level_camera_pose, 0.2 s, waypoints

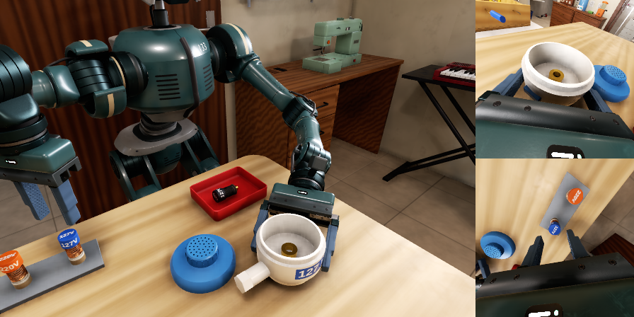R -286 287 332, 0 100 1, -97 0 23, 46. L 76 376 325, -34 31 -89, -93 0 36, 106. Base. Camera 401, -1 51 86, 100 3 0
R429572333500600501403500523046 L519594331466531411407500536106 B500500500

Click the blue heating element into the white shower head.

R429578333500600501403500523046 L519594331466531411407500536096
